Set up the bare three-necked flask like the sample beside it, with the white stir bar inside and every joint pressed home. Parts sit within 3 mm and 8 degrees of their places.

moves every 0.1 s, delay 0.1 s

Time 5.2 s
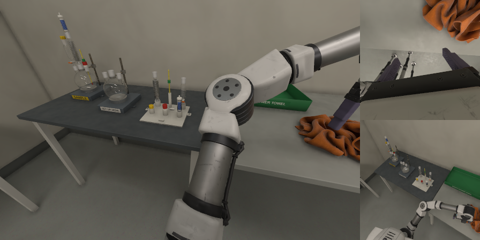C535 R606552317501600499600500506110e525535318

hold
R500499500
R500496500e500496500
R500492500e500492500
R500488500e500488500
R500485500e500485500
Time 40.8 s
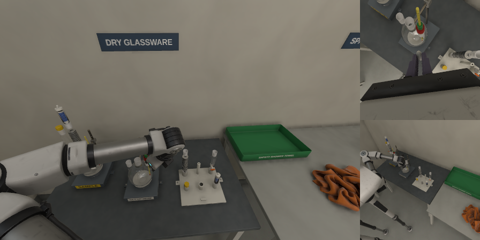C535 R470623347464586535565496576011e416558277

R457503518508514510500
R463505525508512509500
R470507530508511508500
R482509526506508506500
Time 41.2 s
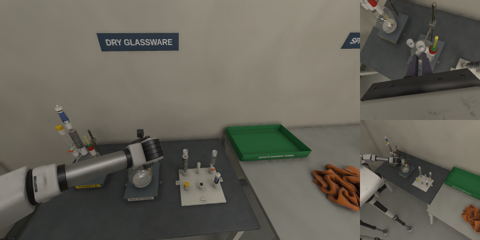C535 R452624355460576552578499562011e412559262

R491510517504505503500
R498508508
R500504503
R501502500
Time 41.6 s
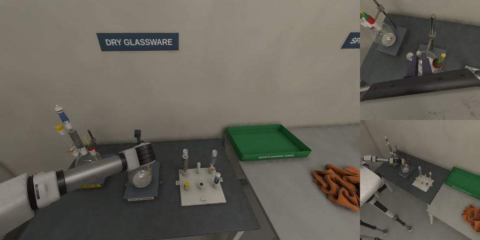C535 R447628362460570560584500555011e411563262

hold
hold
hold
R499503501
R499507501
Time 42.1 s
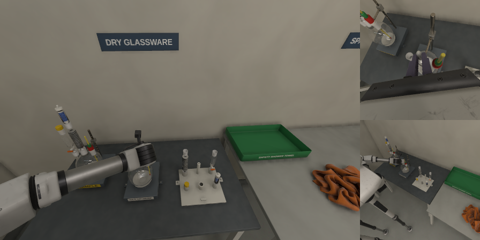C535 R447628362460570560583500555011e411563262

R500509501
R501508500
hold
R500501500
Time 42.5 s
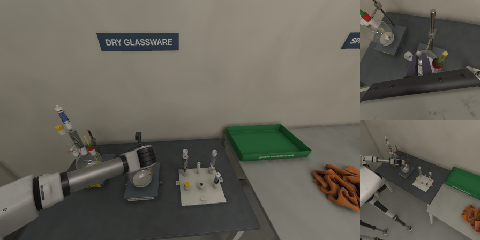C535 R447631363460570560583500555011e410565263

hold
hold
R500500500501500500512
hold
R500500500500500500500
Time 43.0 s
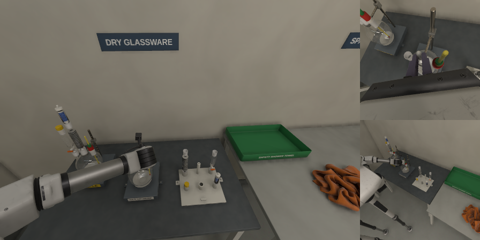C535 R447632363460570560583500555011e410565263

R500500500
hold
hold
R500499499
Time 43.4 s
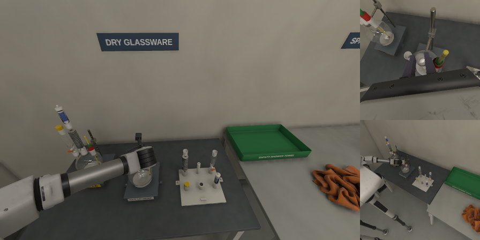C535 R447632363460570560583500555023e410565263

R502493496499500500500
R506487491498501499500
R512487484497502498500
R520492479496503497521
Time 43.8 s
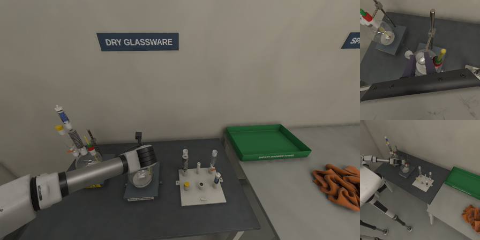C535 R448629361461571559584500555023e410563262

R532499480494505497500
R543504485493506496500e504499519
R551505494491506495500e507501535
R555505501489507494500e512501546
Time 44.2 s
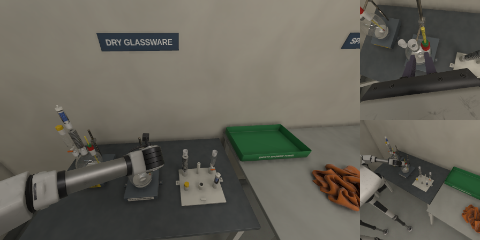C535 R461627353468577556587500549023e412560264

R557505507489508494500
R557505511488508494500
R556504514488508495500
R555503517488509495500
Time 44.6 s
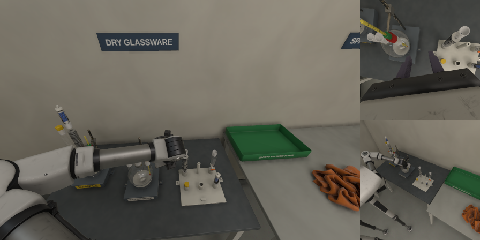C535 R485630355481587545592500539044e418560285

R554503518488509495500
R554503519487508495500e533512547
R553503521487508496500e536514545
R552504522488508497500
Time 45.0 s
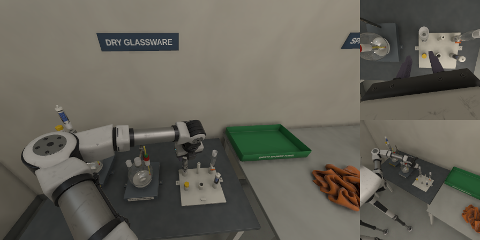C535 R508631362492595529596500527044e432563306

R551505523489508497500
R550506523489508497500
R548509524490507498500
R544512522491506498500
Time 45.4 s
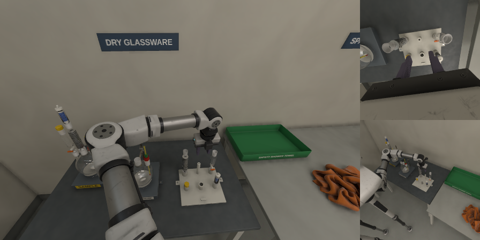C535 R531633372498599512599500516044e450569323

R533516517493505499500
R521519512495503499500
R509521506498502499500
R502521502
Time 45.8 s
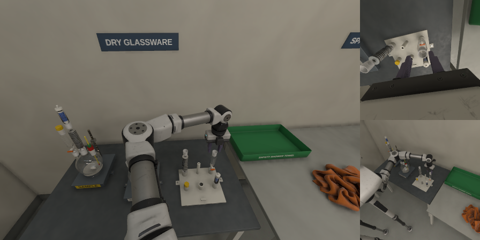C535 R545640379500600500600500508044e467575332

R500515500
R500507500
R500502500
hold
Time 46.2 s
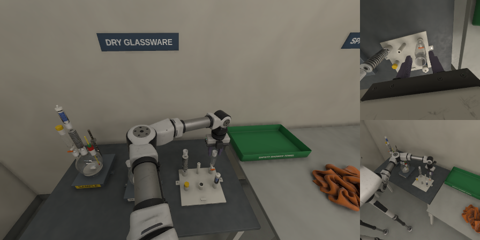C535 R546647379501600500600499507044e468579333

hold
hold
R500499500500500500491
R501499500500500500460
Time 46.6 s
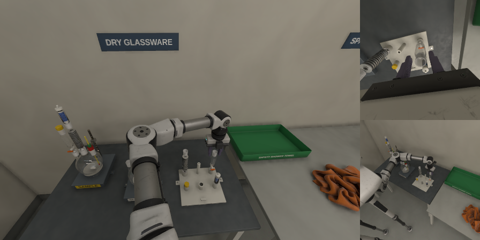C535 R546647379501600500600499508044e467579333

R501499500500500500460
R501500500500500500460
hold
R500500500500500500472
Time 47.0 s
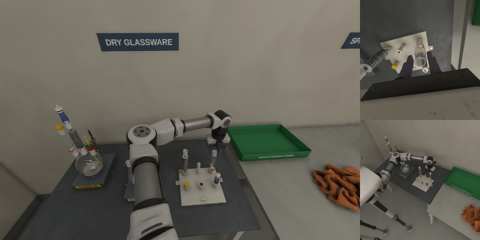C535 R546646379501600500600499508028e468579333

hold
R500498500
R500489500
R500478500
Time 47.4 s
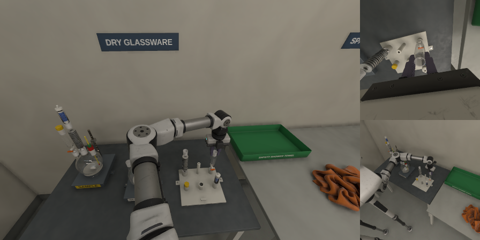C535 R546646379501600500600499508025e468579333

R498466500
R495457501
R486455505
R477458508
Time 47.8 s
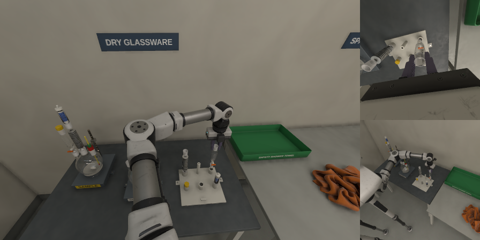C535 R546633379501600500600499507025e467572332

R467462511
R460465511
R455469510
R453472509
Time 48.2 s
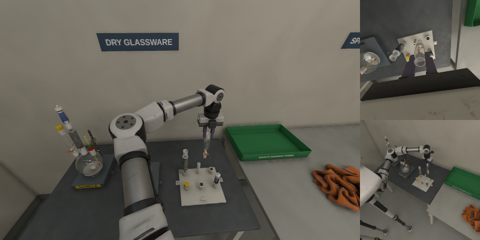C535 R532616384501600500600499508025e460564327

R451475508
R450477506
R449479504
R448481502
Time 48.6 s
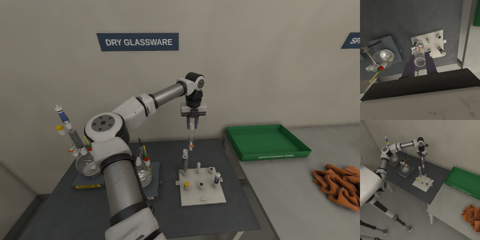C535 R512605387501600500600499508025e450560320

R448483499
R448484496
R447486493
R447487491
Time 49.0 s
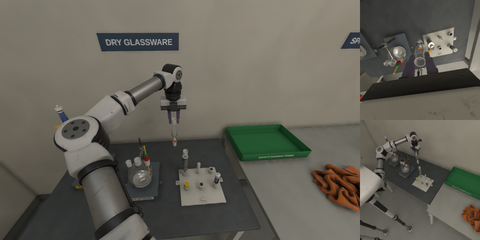C535 R489597387501600501600499507025e440558312

R447489488
R448491484
R449493480
R450495477
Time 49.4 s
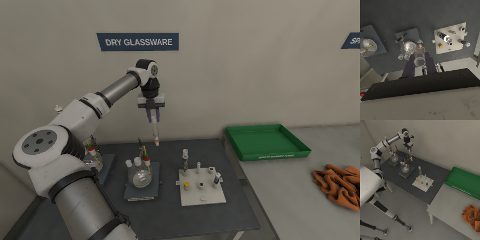C535 R466593382501600501600499508025e430557301

R452498473
R455501470
R461505468
R468509470
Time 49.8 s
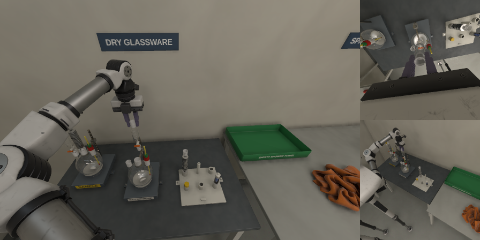C535 R446592371501600501600499508025e420558286

R480512478
R490513488
R496510495
R499505499
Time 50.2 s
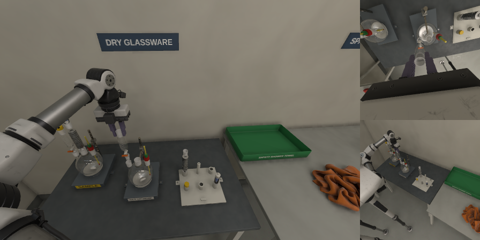C535 R436596361501600501600499508025e414561275

R500502500
hold
hold
hold
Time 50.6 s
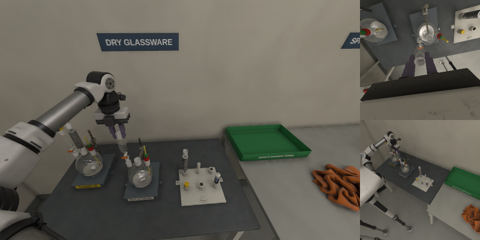C535 R435598361501600501600499508025e414562275

R501502501
R501504502
R501508502501500500500
R500512500
R500514499
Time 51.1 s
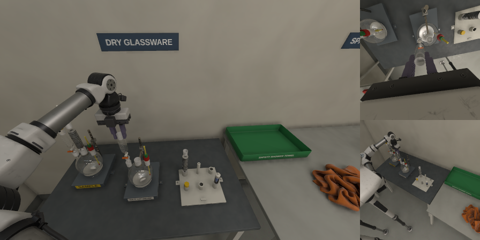C535 R436600362501600501600499508025e414563275

R500514500
R500513500
R500513500
R500513500
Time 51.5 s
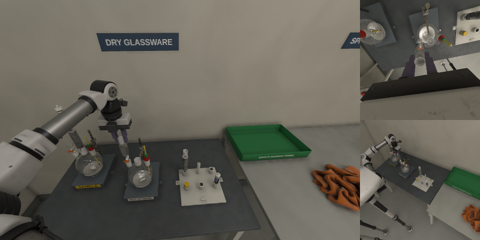C535 R436606361501600502600499508025e413566274

R501516500
R500517500
hold
hold
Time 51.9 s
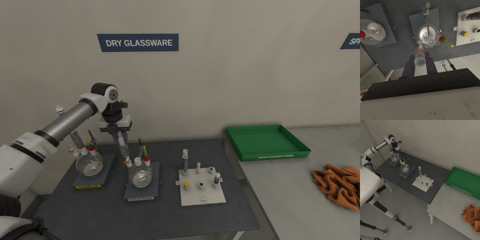C535 R435607362500600503600500508025e412567275

R500507500
R501500500
R501498500
hold
hold
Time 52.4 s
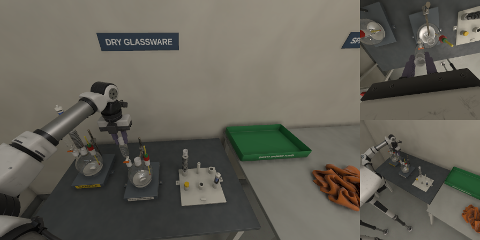C535 R436606361500600502600499508025e413567274

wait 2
R501498500500500500510
R500498500500500500507
hold
R500499500
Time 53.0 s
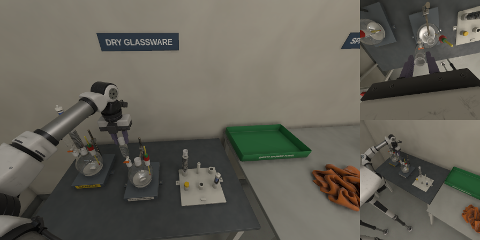C535 R436606361500600502600499508035e413567274

R500496500
R500487500
R505482499
R512484498
